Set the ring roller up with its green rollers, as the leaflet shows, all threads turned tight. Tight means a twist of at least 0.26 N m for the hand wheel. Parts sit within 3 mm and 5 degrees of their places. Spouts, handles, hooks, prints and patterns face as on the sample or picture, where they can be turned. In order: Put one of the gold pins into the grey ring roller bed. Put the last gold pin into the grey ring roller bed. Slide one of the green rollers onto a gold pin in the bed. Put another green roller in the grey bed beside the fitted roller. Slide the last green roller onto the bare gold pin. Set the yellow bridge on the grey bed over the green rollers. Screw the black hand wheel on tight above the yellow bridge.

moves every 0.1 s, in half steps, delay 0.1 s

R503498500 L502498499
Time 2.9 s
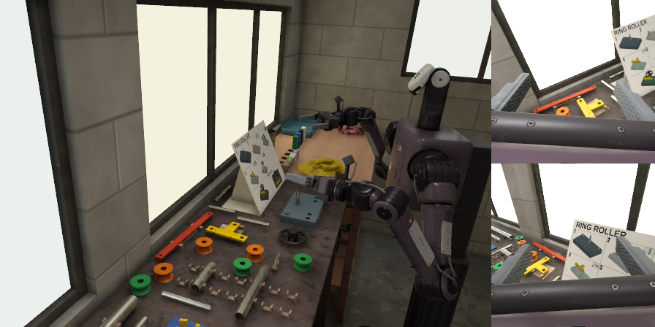C522 R570611646405507471470497595110e676667667 L546619519426507567566532568110e641672466

R503494500 L502494499
R502484499e500486500 L503486500e500486500
R503472498e500472497 L504472499e502472503
R504460499e500462497 L504460499e501460502
R504450499e497454507 L504450499e495454496
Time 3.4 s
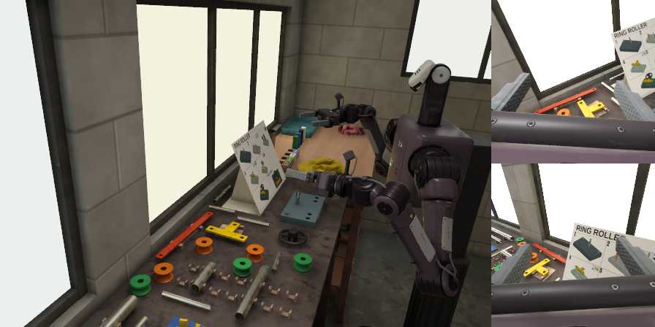C522 R570605646405507471470497595110e676662667 L546613519426507567566532568110e641666465

R502444499e495448513 L502444499e490450492
R502452499e497452507 L502452499e495454496
R503458500e500458500 L502458499e500458500
R503460500e500460497 L503460500e501460502
R504456499e498458501 L503456500e497458500
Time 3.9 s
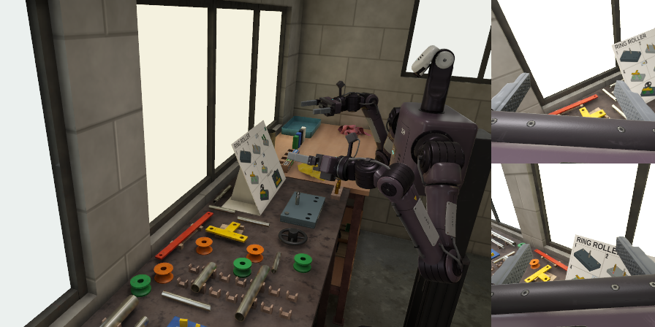C522 R570592646405507471470497595110e675649668 L546600519426507567566532568110e640654465

R503456498e498458501 L504456499e497458500
R502456499e498458501 L503456498e499458498
R502458499e500458500 L502458499e500458500
R503458500e502458499 L502460499e500458500
R504458499e502460499 L503458500e501460502
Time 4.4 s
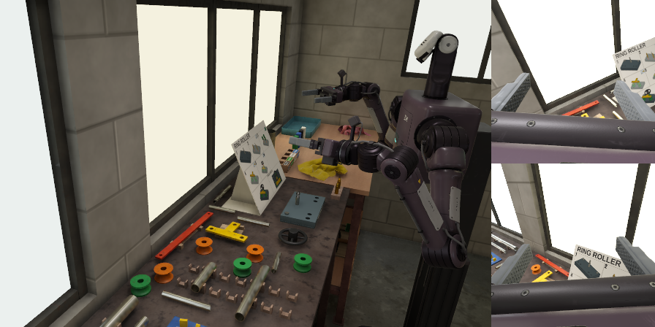C522 R570580646405507471470497595110e675637668 L546588519426507567566532568110e640642465

R504464499e503462493 L504462499e503462505
R504476499e506472488 L504474499e508470509
R502488499e504486492 Le506484505
L502498499
hold
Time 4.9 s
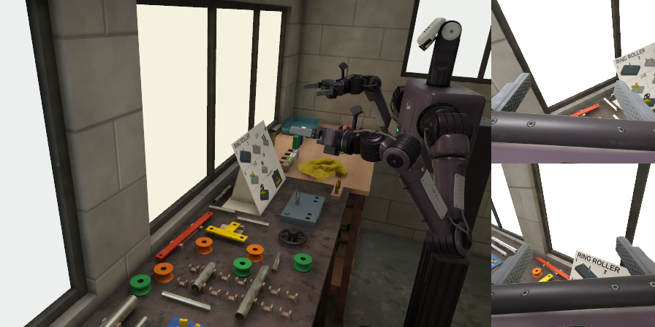C522 R570575646405507471470497595110e676631666 L546583519426507567566532568110e642636466

hold
hold
hold
B501502494
R504498499 B502507483
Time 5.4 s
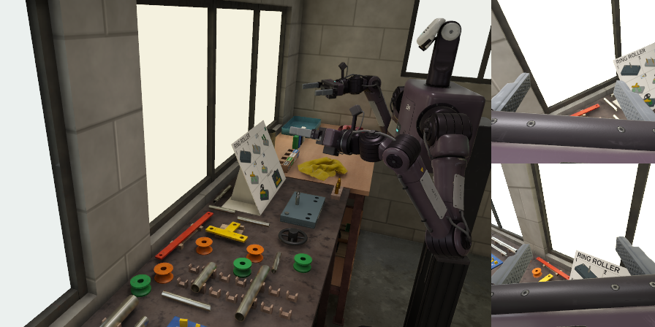C522 R570575647404507471471497596110e677631666 L545583520427507568566532568110e641636466

B503513470
B505518458
B507523447
B508526439
B509529432
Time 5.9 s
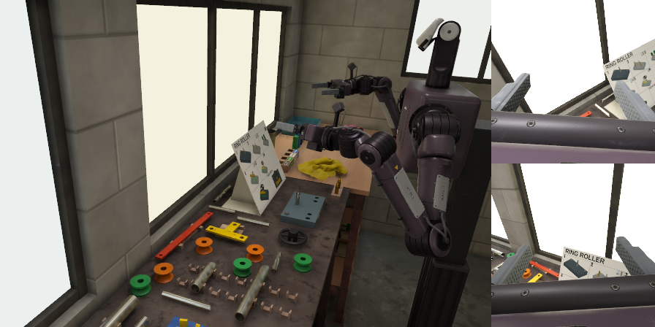C522 R582575653401507488488497599110e689631655 L535583532439507579576532556110e620636463

B510530427
B510531425
B510531426
B510530428
B509528432
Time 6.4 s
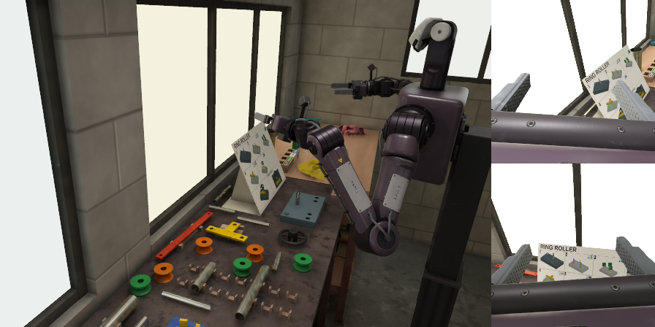C522 R602575660402507516516497599110e706631631 L524583557464507593589532532110e586636466

B508525439
B507522449
B505517460
B503512472
B502506484
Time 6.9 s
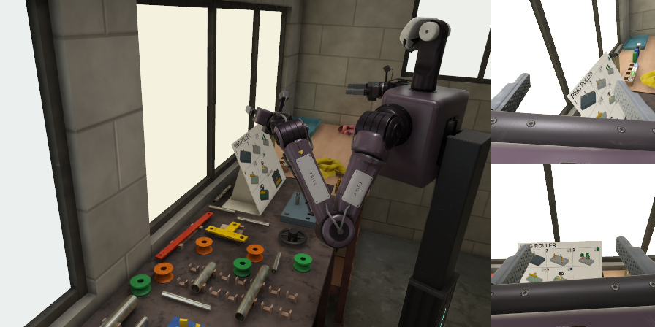C522 R615575661406508533533497594110e713631614 L519583573481507598593532516110e565636473

hold
hold
hold
hold
hold
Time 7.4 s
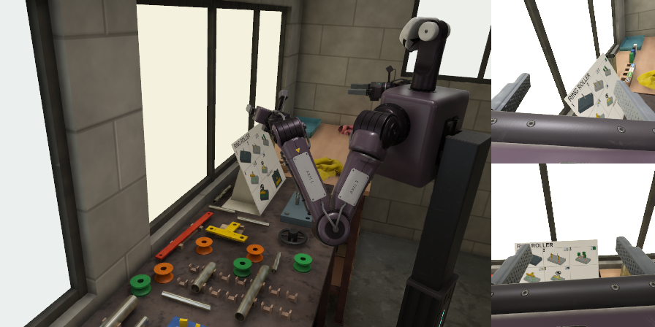C522 R616575662406507534534497594110e713631614 L520583575482507598593532515110e564636474

hold
R502518499497504495460e450526505
R503544500492506491460e400550506
R500572503487508485460e408546494
R498594504482510478500
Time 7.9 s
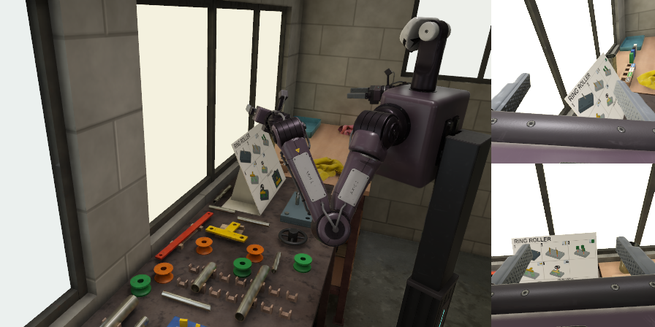C522 R616584662408515537538500593102e698639613 L520583575482507598593532515110e564636474

R501608502479514473460
R506614501479518473460
R507614500480520475467
R504614499481520472500e541494464
R501614502481518472500e570472485
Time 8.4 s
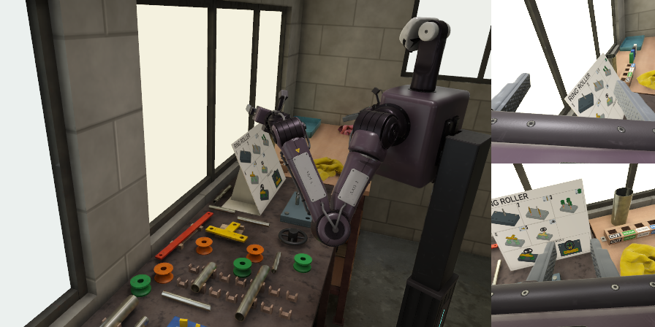C522 R616615663423544545553506585040e704641601 L520583574482507598593532515110e564636474

R504614502479518473500e577460502
R507614503478518476500e546472510
R507612503478518476500e511490509
R504612499479518473500e492504513
R504612499479516473500e481506515
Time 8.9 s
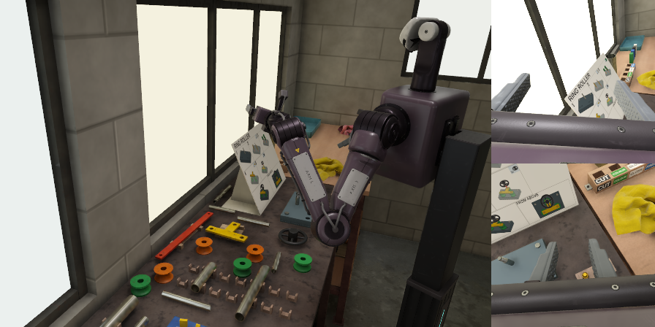C522 R617647664445570545568507573040e713636603 L520583575482507598593532515110e564636474

R506612498480516475500e474508515
R505610497480516475500e468512517
R505606497480516475500e461516517
R506598498481516477500e459516514
R505576497486512483500e465512510
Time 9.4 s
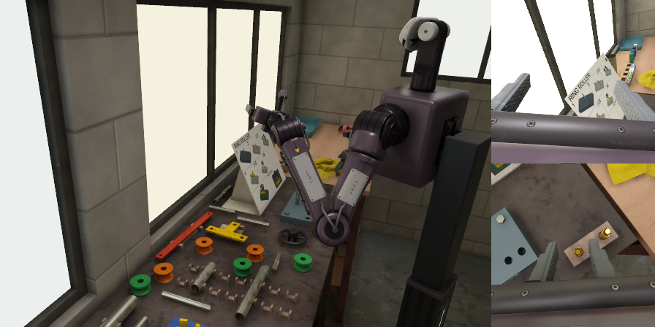C522 R618677664470588536579502561040e705639606 L520583575482507598593532515110e564636474

R505550497490508490500e473508504
R503522498495504493500e483506504
hold
R502498499
hold
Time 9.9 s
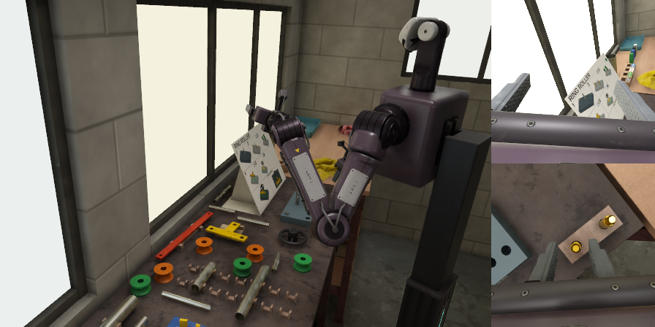C522 R618684663477591533582500558040e702640607 L520583574482507598593532515110e564636474

hold
hold
hold
R504498499
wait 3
R501514502
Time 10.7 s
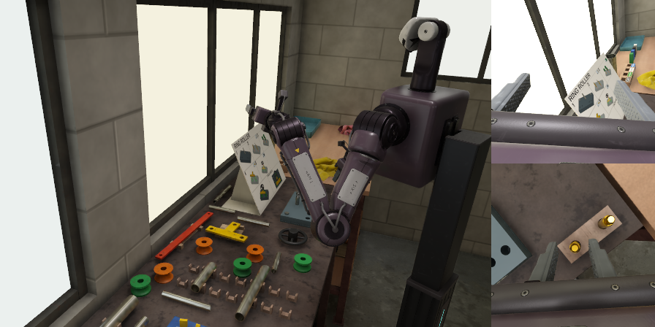C522 R618683663477591533582500558040e702640607 L520583574482507598593532515110e564636474

R498532504
R500548503
R503556500
R504550499
R502534499e509494503
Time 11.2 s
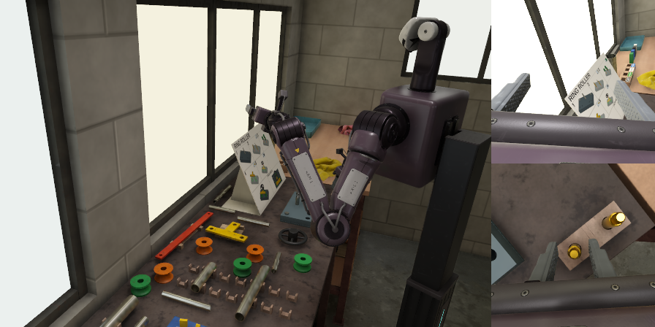C522 R618696664477591533582500558040e708636611 L520583575482507598593532515110e564636474

R502516499
hold
hold
hold
R502500499500502500460
hold
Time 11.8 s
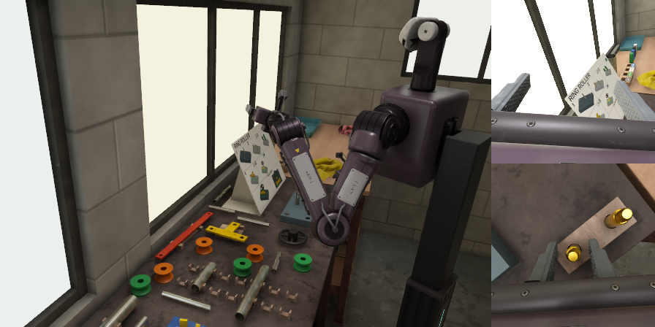C522 R618698664477591533582500557040e709635610 L520583575482507598593532515110e564636474

hold
hold
hold
R502498499
hold
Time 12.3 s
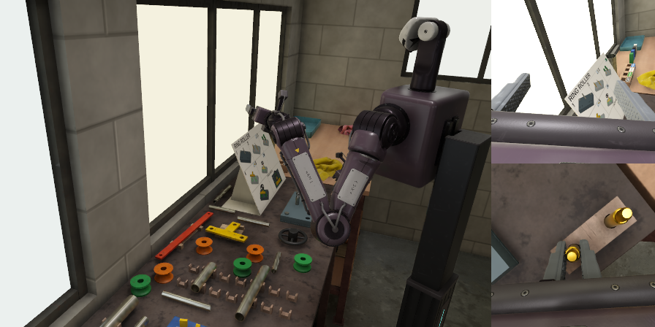C522 R618698664477591533582500557016e709636610 L520583575482507598593532515110e564636474

hold
R502494499
R502478499
R500460497498498501500
R498440494498494501500
R496426491500490500500
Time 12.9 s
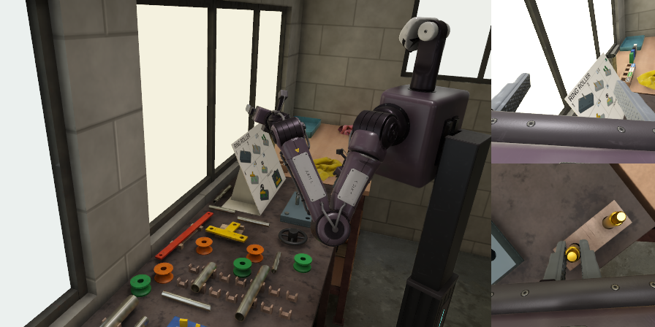C522 R618690664476591532581501559016e706637609 L520583575482507598593532515110e564636474

R487434482502486499500
R481452472502486499500
R474458467500486500500e468506520
R471460462501484502500e497466573
R460466443500478500500e508440606
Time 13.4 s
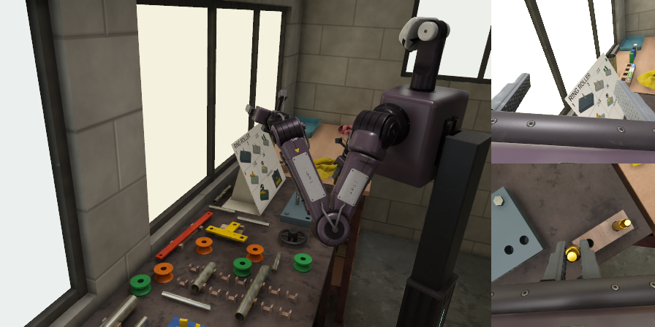C522 R611676656471591530572500569016e699638615 L520583574482507598593532515110e564636474

R450476421497474500500e489438603
R442488409497472500500e464460574
R435498404500470500500e449482545
R431506401500470500500e440490532
R433512403500470500500e436490527
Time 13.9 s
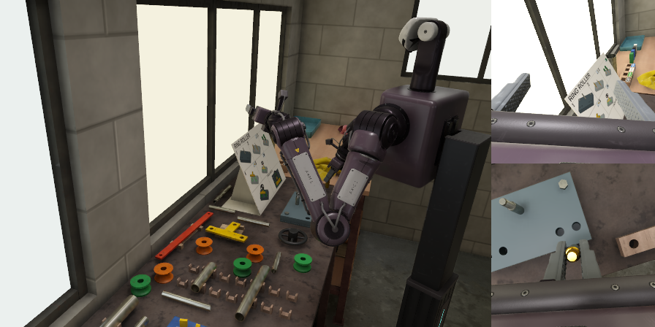C522 R595674633465591522552500585016e690628633 L520583575482507598593532515110e564636474

R438520407500470500500e437492522
R440526410498472501500e440506505
R442534416498472501500
R449538423500474500500
R465538446501480502500
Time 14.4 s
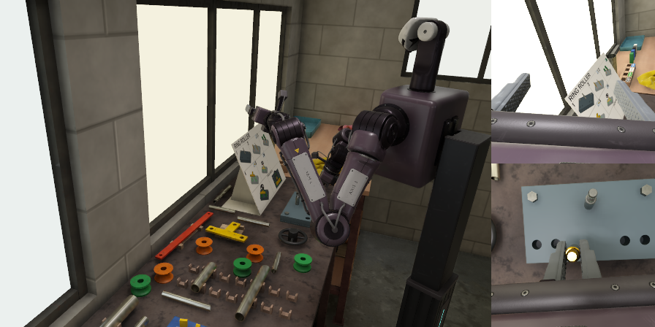C522 R578683610461591512528499596016e674630633 L520583574482507598594532515110e564636474

R482534471500488503500
R498520490498494501500
hold
hold
hold
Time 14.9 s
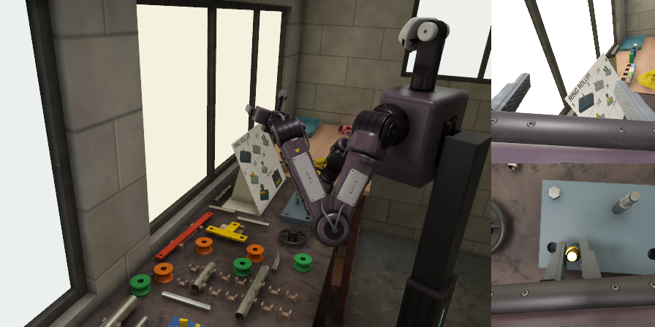C522 R576688606460591509522500598016e674631633 L520583574482507598593532515110e564636474

R502502499
R502508499
R503514500
R504520502
R504526502
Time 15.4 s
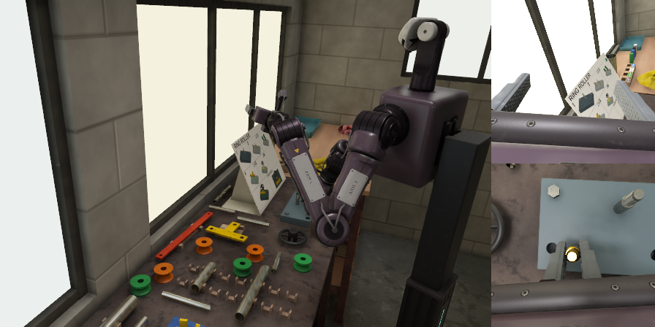C522 R576691606460591509522500598016e674631633 L520583574482507598594532515110e564636474

R503530500
R502524499
R503514500
R503506500
hold
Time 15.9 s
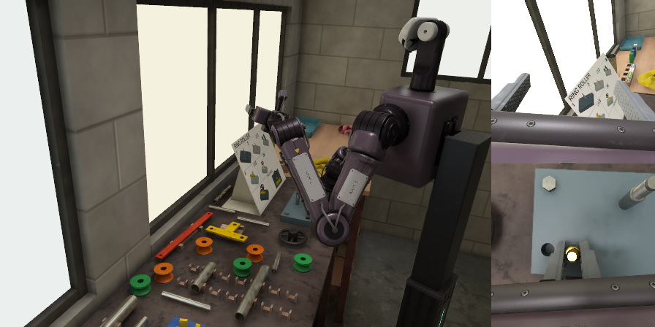C522 R576697606460591509522500598016e675630633 L520583574482507598593532515110e564636474

hold
hold
R502498499501500502523
hold
hold
hold
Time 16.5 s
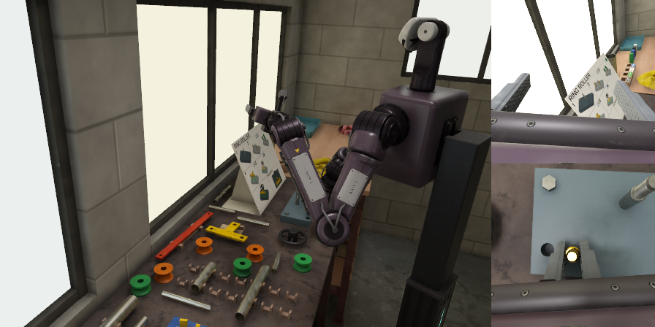C522 R576697606460591510522499598025e675630633 L520583574482507598593532515110e564636474

hold
hold
R504488499
R504470499
R503452500
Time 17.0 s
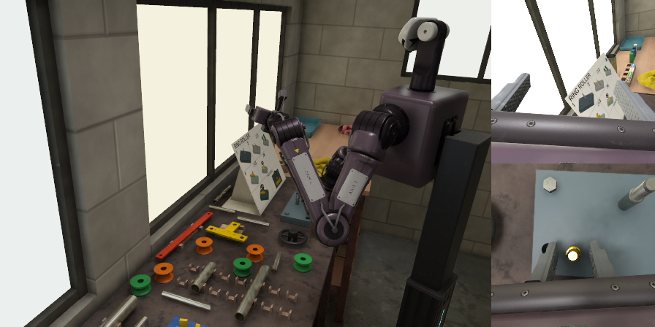C522 R576694606460591510522499598039e675630633 L520583574482507598593532515110e564636474

R503438500
R515438519499508498500
R534450549499520498500
R551466577500528500500
R561478591500530500500e559478518
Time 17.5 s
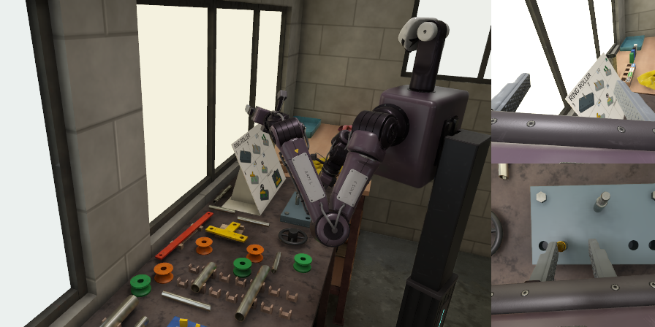C522 R582680615461591514534500594039e678629635 L519583574482507598594532515110e564636474

R567484597500530500500e565474516
R566490595500532500500
R563494595500532500500
R562496596500532500500
R563498595500532500500
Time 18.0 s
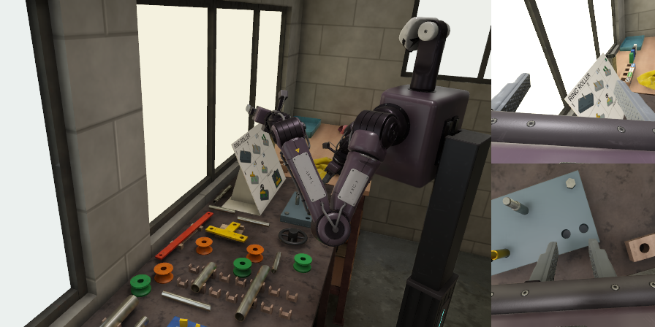C522 R599677642467591524560500580039e696620639 L520583574482507598593532515110e564636474

R565500594500532500500
R563502595500532500500
R565506594500530500500
R563510590500530500500
R561514587500530500500
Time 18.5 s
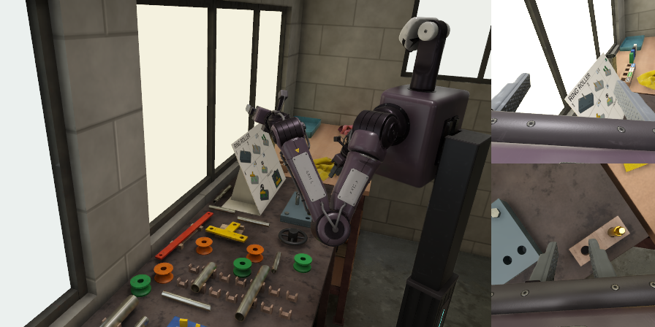C522 R616679668476591532581501559039e709609640 L520583575482507598593532515110e564636474

R550518572500526500500
R536522548502518499500
R519518523503510500500
R507508507
R503500500500502500500
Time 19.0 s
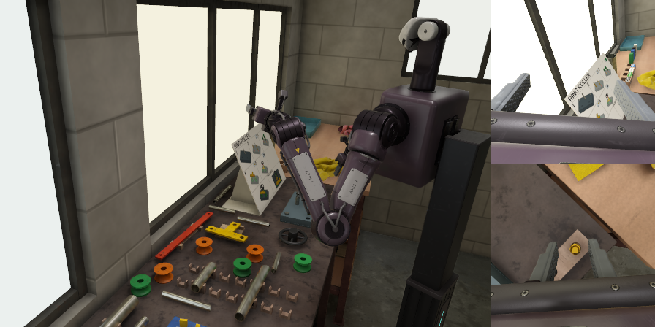C522 R624684680481591536589501546039e712607640 L520583575482507598593532515110e564636474

hold
hold
R500514497
R500532497
R500550497
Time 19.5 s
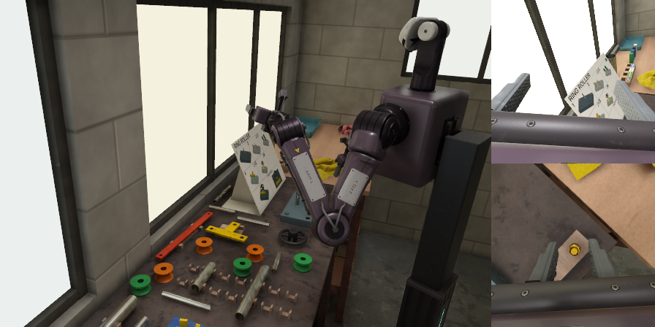C522 R624687680481591536589501545039e711608639 L520583575482507598593532515110e564636474

R500558497
R500548497
R502534496
R502516496
R502504499
